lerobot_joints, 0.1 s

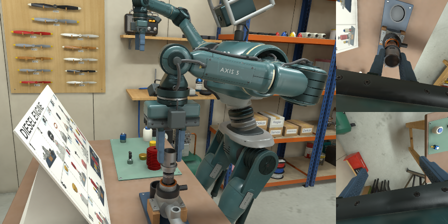R joints -18 135 41 99 135 -95 35, 387 -277 368, 0 0 -100, 0 100 0, 110. L joints 91 71 -82 81 89 -99 99, 462 485 161, -1 0 -100, -100 1 1, 29. Torso joints 429. Base. Camera 630 991 403, -29 -92 -26, -96 29 5
{"right_j1.pos": -18.0, "right_j2.pos": 135.5, "right_j3.pos": 40.9, "right_j4.pos": 99.2, "right_j5.pos": 134.8, "right_j6.pos": -95.3, "right_j7.pos": 35.2, "right_grip.pos": 100, "left_j1.pos": 91.0, "left_j2.pos": 71.5, "left_j3.pos": -82.3, "left_j4.pos": 81.4, "left_j5.pos": 89.0, "left_j6.pos": -98.9, "left_j7.pos": 99.3, "left_grip.pos": 26, "t1.pos": 429.0, "forward.pos": 0.0, "left.pos": 0.0, "turn_left.pos": 0.0}

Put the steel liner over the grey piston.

{"right_j1.pos": -18.0, "right_j2.pos": 135.5, "right_j3.pos": 40.9, "right_j4.pos": 99.2, "right_j5.pos": 134.8, "right_j6.pos": -95.3, "right_j7.pos": 35.2, "right_grip.pos": 100, "left_j1.pos": 90.8, "left_j2.pos": 71.5, "left_j3.pos": -82.4, "left_j4.pos": 81.5, "left_j5.pos": 89.0, "left_j6.pos": -98.6, "left_j7.pos": 99.3, "left_grip.pos": 0, "t1.pos": 429.0, "forward.pos": -0.2, "left.pos": 0.3, "turn_left.pos": 0.0}
